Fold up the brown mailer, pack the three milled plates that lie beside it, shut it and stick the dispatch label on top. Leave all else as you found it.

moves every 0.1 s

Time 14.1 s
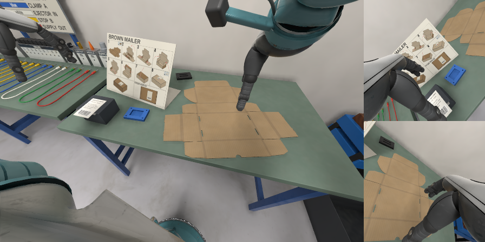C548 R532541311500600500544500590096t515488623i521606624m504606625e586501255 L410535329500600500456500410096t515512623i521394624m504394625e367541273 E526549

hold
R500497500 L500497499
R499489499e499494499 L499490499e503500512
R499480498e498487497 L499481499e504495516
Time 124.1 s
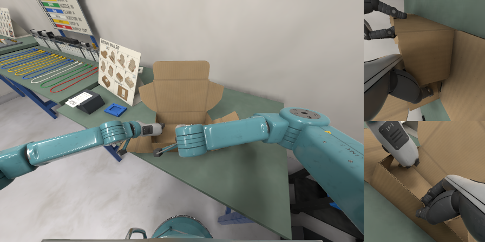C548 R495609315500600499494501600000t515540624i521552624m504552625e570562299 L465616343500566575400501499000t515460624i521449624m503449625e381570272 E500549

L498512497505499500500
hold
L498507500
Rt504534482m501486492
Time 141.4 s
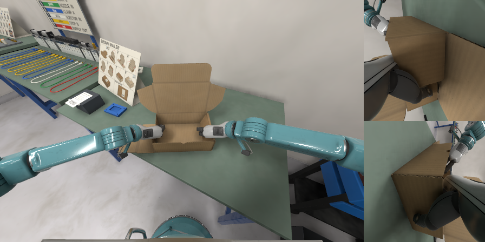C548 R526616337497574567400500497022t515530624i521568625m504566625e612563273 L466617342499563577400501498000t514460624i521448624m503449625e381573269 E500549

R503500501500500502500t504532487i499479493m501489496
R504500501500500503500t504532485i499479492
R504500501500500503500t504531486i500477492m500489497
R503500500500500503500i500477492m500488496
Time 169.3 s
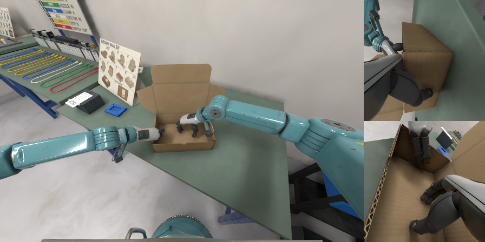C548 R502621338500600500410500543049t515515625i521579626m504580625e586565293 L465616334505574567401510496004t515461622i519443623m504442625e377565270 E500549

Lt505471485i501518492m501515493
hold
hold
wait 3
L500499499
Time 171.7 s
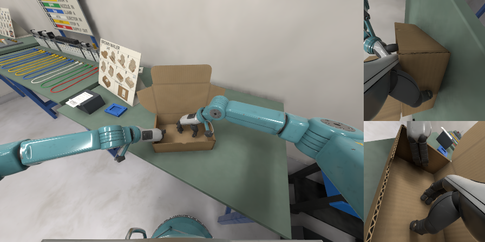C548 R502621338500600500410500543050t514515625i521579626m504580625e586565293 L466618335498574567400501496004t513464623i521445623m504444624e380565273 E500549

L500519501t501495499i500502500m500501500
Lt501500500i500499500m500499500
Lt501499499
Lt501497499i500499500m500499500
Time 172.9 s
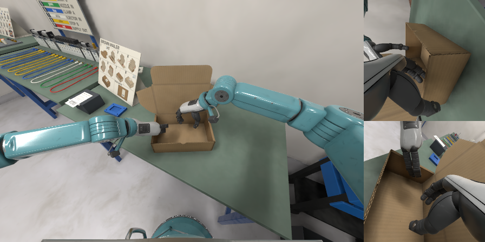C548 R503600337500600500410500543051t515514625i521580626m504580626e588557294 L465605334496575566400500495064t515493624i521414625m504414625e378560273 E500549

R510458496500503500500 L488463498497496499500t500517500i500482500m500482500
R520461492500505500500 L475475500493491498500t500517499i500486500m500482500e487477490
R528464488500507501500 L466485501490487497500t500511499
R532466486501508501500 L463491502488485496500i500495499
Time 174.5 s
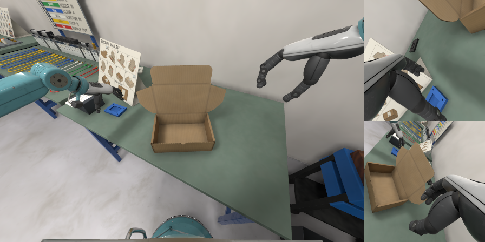C548 R554543316495600506438492578051t515514625i521580626m504580626e625532259 L412593360484598515436502423096t515512623i521395624m504393625e372545270 E500549

R527475488500507500500 L472507544497484497500
R513488494 L473509543497484497500
R503498500500501500500 L477515536498486497500
L484523526499490498500
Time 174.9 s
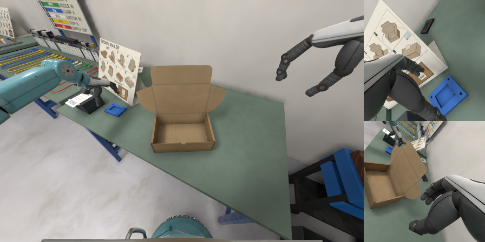C548 R561537313495600507443492582051t515514625i521580626m504580626e626531254 L400598378488599506457500410096t515512623i521395624m504393625e382547282 E500549

L490530515499494500500
L496534507500498501500
L499528502
L500514501
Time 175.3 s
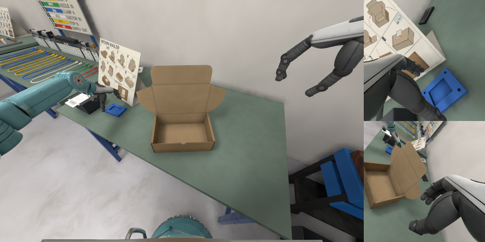C548 R561537313495600507443492582051t515514625i521580626m504580626e626531255 L398610380488599505460500409096t515512623i521395624m504393625e388553286 E500549

hold
L501500500
R500500500
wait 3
R500499499
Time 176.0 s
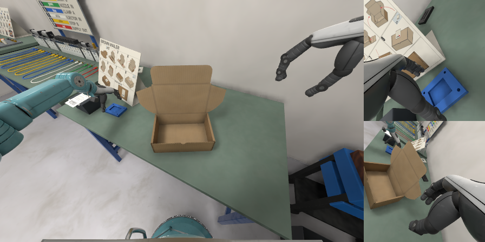C548 R561537313495600507443492582051t515514625i521580626m504580626e626531255 L398610381487599505459500409096t515512623i521395624m504393625e388553286 E500549

hold
hold
hold
L499516501t500490501i500505501m500506500
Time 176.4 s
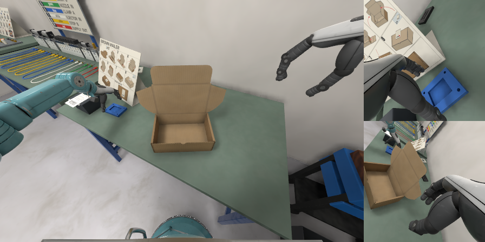C548 R561537312495600507443492582051t515514625i521580626m504580626e626530255 L398610381487599505459500409096t515512623i521395624m504393625e388553286 E500549

L498530501t500484501i500511501m500511500
L499528500t500485501i500513501m500512500
L500515500t500488500i500511500m500512500
L500506500t500494500i500510500m500512500
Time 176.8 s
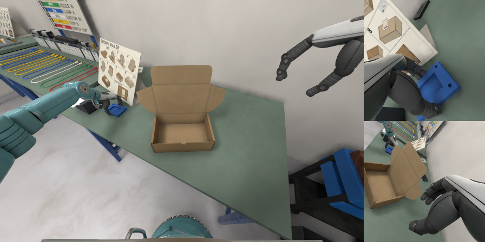C548 R561537312495600507443492582051t515514625i521580626m504580626e626531255 L398620381488599506459500409072t515495624i521409626m504408625e391558287 E500549

Lt500493500i500502500m500501500
L500502500t501476499i500511501m500503500
Lt503461494i499520500m500508499
Lt503459492i499525499m501512499
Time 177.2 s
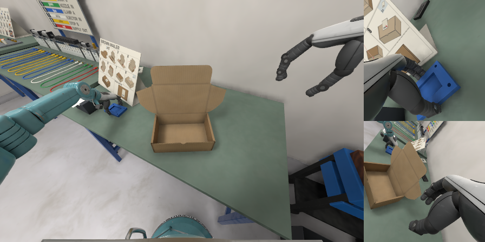C548 R561537312495600507443492582051t515514625i521580626m504580626e626531255 L398620381487599506459500409069t515492624i521408626m504408625e391558287 E500549

L500499500t503459491i499528497m501515498e499496501
L500489500e495491499
L500476500e492486498
L500461500t503461491i500527498m500514499
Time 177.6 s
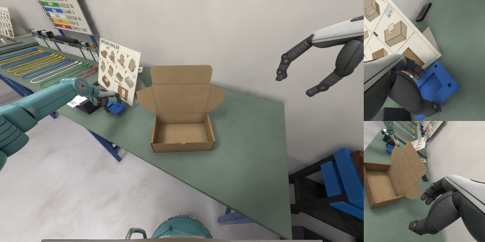C548 R561537312495600507443492582051t515514625i521580626m504580626e626531255 L398614381487599506459500409069t515492625i521409625m504408625e389555287 E500549

L501453499500501500500t503465493i500523499m500513499
L506454492500503500500t503468494i499521499m500511499
L512459483500507500500t502473497i499518500m500510500
L519472471500511500500t502476497i499515500m500508500
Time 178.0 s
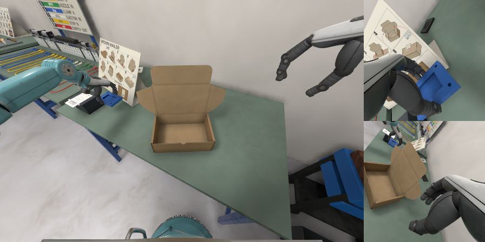C548 R561537312495600507443492582051t515514625i521580626m504580626e626531255 L401596376487599507453500412069t515493624i521409625m504408625e383547283 E500549

L526486463500515500500t501478498i500514500
L529495458499517499500i500515500
L530498457499517499500t501474497i500518500m500509499e482497477
L530498457499517499500t502466494i499523499m500512499e484496478
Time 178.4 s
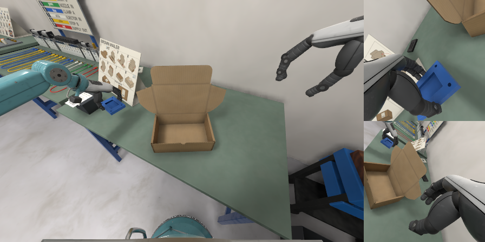C548 R561537312495600507443492582051t515514625i521580626m504580626e626531255 L413593359489599510434500425069t515493624i522409625m504408625e374546273 E500549

L530498457499518500500t503462493i499525499m500513499e487497481
L530499457499518500500t503461492i499526498m500514499e489499482
L531499458499518499500e492499486
L534498462499518499500t502462493m500513499
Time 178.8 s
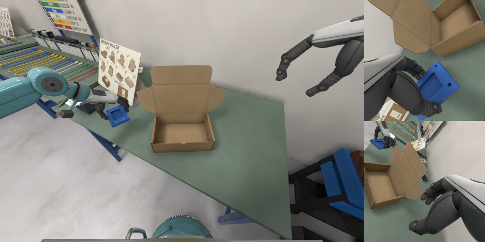C548 R561537312495600507443492582051t515514625i521580626m504580626e626531255 L426592341492599512417500445069t515492624i521409625m504408625e369545265 E500549

L538499467499518499500t502464494i499524499m500512499
L544499477500518499500t502467495i499521499m500511499
L548500486500518500500t502470495i499519499m500510499
L550500493499518500500t501472496i500519500m500509499
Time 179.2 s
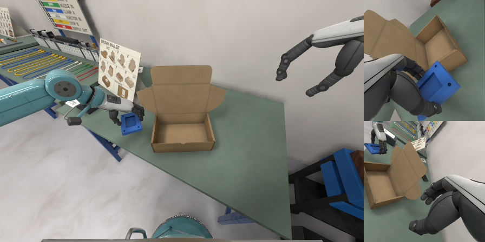C548 R561537312495600507443492582051t515514625i521580626m504580626e626531255 L445592332495599514405500468069t515493624i521409625m504408625e372546269 E500549

L551499497499518500500t501473497i500518500e525503534
L551499499500517499500e529503534
L550500500500515499500e531503532
L549501501500511499500t501471496i500519499
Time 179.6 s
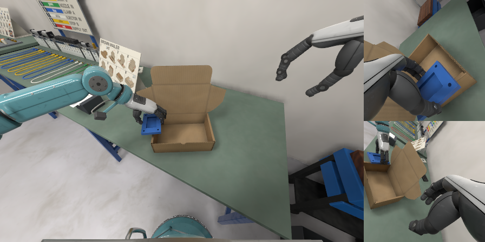C548 R561537312495600507443492582051t515514625i521580626m504580626e626531255 L467592332499599514400500491069t515493625i521409626m504408625e383548283 E500549

L547502503500507500500t502466494i499522499m501511499
L546502504500504500500t502463493i499525499m501513499
L545503504
L543505504
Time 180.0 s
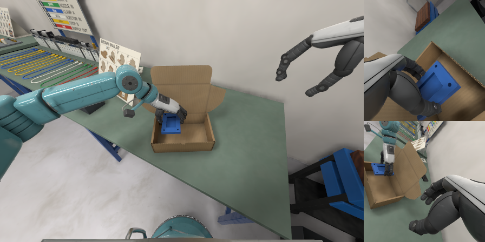C548 R561537312495600507443492582051t515514625i521580626m504580626e626531255 L486594334499599513400500497069t515492624i521409626m504408625e398550294 E500549

L540508504i499524499e532501516
L528518503t502465494m500512499
L515528502t502466494i500523499
L505534500t502467495i500522499m500511499
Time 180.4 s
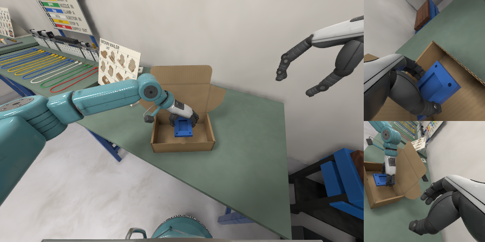C548 R561537312495600507443492582051t515514625i521580626m504580626e626531255 L497603335499599513400500496069t515493625i521409626m504408625e409553298 E500549

L501535500t502468495i500521499
L500535500t502469495
L500533499i499520499m500510499
L499526499t502470495
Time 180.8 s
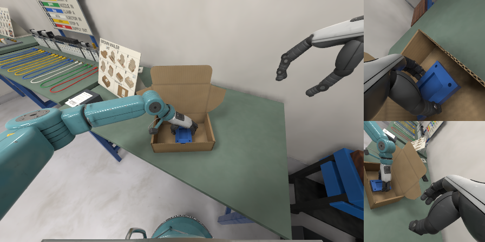C548 R561537312495600507443492582051t515514625i521580626m504580626e626531255 L497617334500599513400500496069t515493624i521409626m504408625e410561297 E500549

L499516500
L500507500t501471496
Li499519499
hold
Lt502472497i500518500m500509500
hold
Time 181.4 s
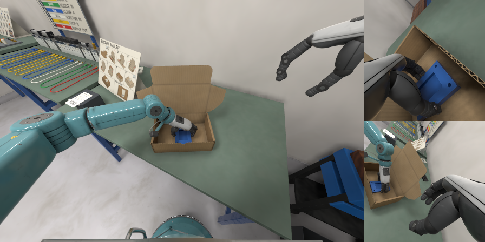C548 R561537312495600507443492582051t515514625i521580626m504580626e626531255 L497620335500599514400500496070t515494624i521409626m504408625e410563296 E500549

L500502500t501486500i500509501m500504500
Lt500499500i499500500m500500499
Lt500501500i500499500m500499500
Lt500501500i500498500m500498500
Lt500501500i500498500m500498500
Lt500502500i500497500m500497500
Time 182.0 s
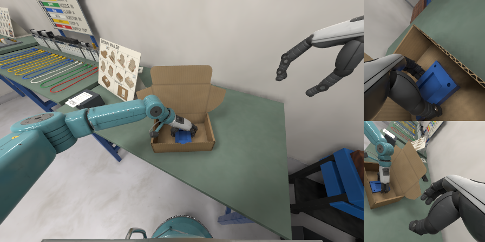C548 R561537312495600507443492582051t515514625i521580626m504580626e626531255 L497620334500599514400500496075t515496624i521406626m504406625e410563296 E500549

Lt500510499i500493500m500492500
Lt500513499i500489499m500488500
Lt501514498i500491498
Lt501508499
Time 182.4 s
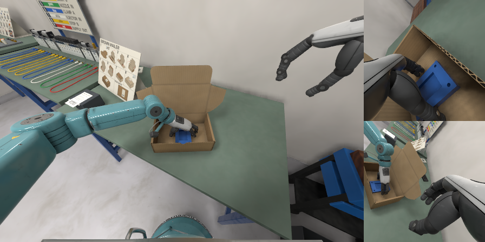C548 R561537312495600507443492582051t515514625i521580626m504580626e626531255 L497620334500599514400500496096t515511623i521396625m504394625e410563296 E500549

hold
hold
hold
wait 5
L499489500e498491502
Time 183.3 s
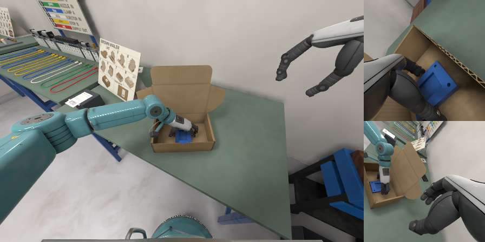C548 R561537312495600507443492582051t515514625i521580626m504580626e626531255 L497620334500599514400500496096t515513623i521398625m504394625e410563296 E500549

L498471499e494482504
L497458498
L497454498
L494454498500499500500
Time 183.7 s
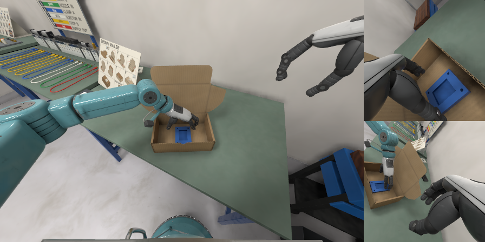C548 R561537312495600507443492582051t515514625i521580626m504580626e626531255 L495602334500599514400500496096t515513623i521398625m504394625e407555297 E500549

L488455497500496500500
L478460495500492500500
R500500500 L466468494500487499500e468480486
L458475494500483499500
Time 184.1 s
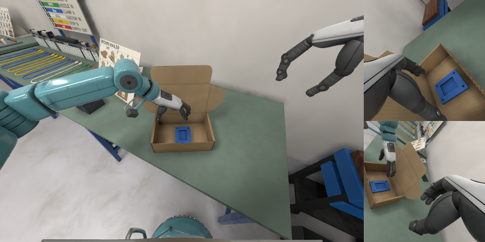C548 R561537312495600507443492582051t515514625i521580626m504580626e626531255 L484587332498599515402501481096t515513623i521398625m504394625e398546294 E500549

L454479493500482499500
L453482493501481499500
L453483493501481500500
L453483493500481500500
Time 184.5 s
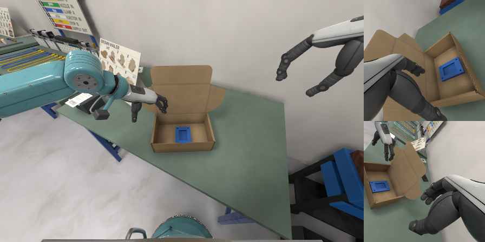C548 R561537312495600507443492582051t515514625i521580626m504580626e626531255 L464579329496599515411503455096t515513623i521398625m504394625e382542282 E500549

L453482493500481499500
L453483493500481499500
L453483493500482500500e476489464
L453483493501482500500
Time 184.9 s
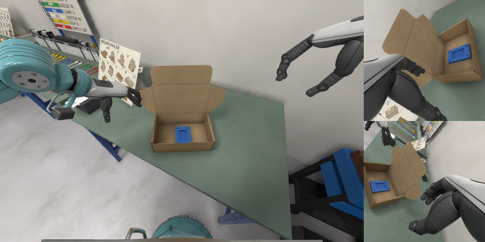C548 R561537312495600507443492582051t515514625i521580626m504580626e626531255 L446572326493599514424504435096t515513623i521398625m504394625e370538267 E500549

L454482493501481499500
L453482493500481499500
L453482493500481500500
L453483494501481500500
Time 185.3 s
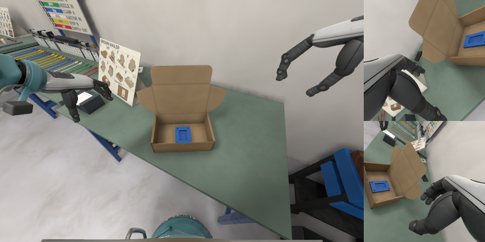C548 R561536312495600507443491582051t515514625i521580626m504580626e626531255 L424564323490599513448506415096t515513623i521398625m504394625e363536251 E500549

L453483494501481500500
L453482493500481499500
L453482493500481499500
L453482493501481500500
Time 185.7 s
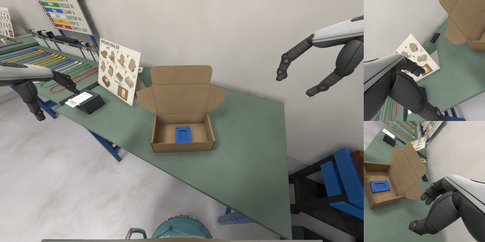C548 R561536312495600507443492582051t515514625i521580626m504580626e626531255 L403556320489599511474508404096t515513623i521398625m504394625e360535239 E500549

L453483493501481500500
L464487495500485500500
L482493498500493500500
hold
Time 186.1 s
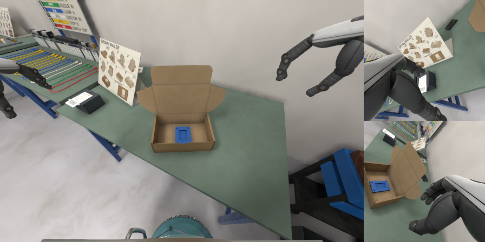C548 R561536312495600507443492582051t515514625i521580626m504580626e626530255 L391551318487599510491509401096t515513623i521398625m504394625e360535233 E500549

hold
hold
hold
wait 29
B500503493
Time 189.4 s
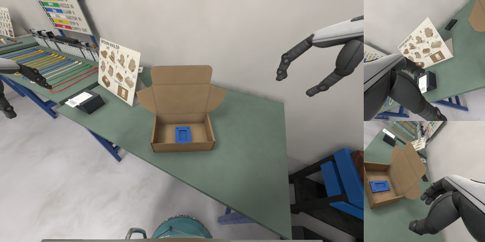C548 R561537312495600507443492582051t515514625i521580626m504580626e626530255 L391551318487599510491509401096t515513623i521398625m504394625e360535232 E500549

B500511477
L500501501 B501519461
B501522453
B500520457
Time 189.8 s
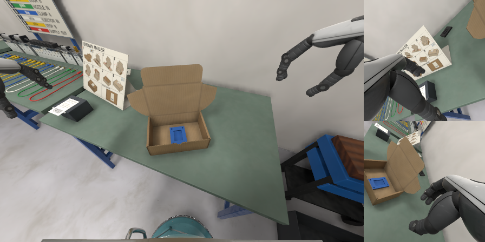C548 R561536312495600507443492582051t515514625i521580626m504580626e627530257 L391552318487599510491509401096t515513623i521398625m504394625e361535230 E500549

B500513472
L501499499
B500500499
B500500499
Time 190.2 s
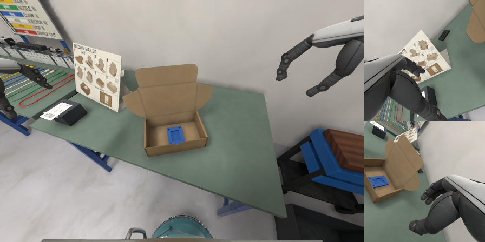C548 R561537312495600507443492582051t515514625i521580626m504580626e626530255 L391552318487599510491508401096t515513623i521398625m504394625e360535233 E500549

B500501497
B500502495
B500504493
B500505491
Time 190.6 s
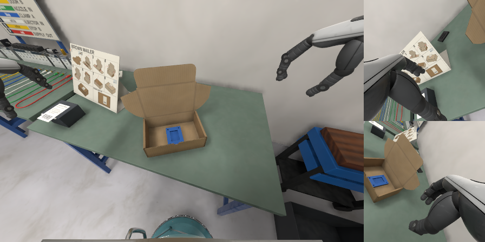C548 R561537312495600507443492582051t515514625i521580626m504580626e626530255 L391552318487599510491509401096t515513623i521398625m504394625e360535232 E500549

B500505490
B500505489
B500505488
B500506487
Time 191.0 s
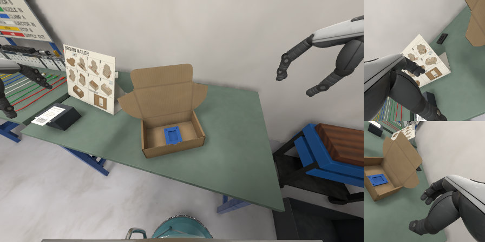C548 R561537312495600507443492582051t515514625i521580626m504580626e626530255 L391552318487599510491509401096t515513623i521398625m504394625e360535232 E500549

B500507486
B500507486
B500507485
B500507484
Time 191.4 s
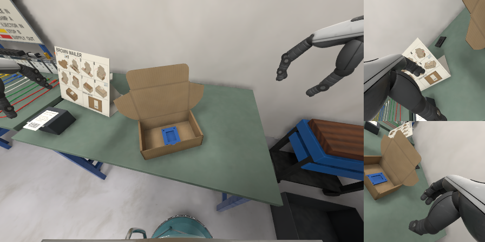C548 R561537312495600507443492582051t515514625i521580626m504580626e626531255 L391552318487599510491509401096t515513623i521398625m504394625e360535232 E500549

B500508483
B500508483
B501508483
B501508483
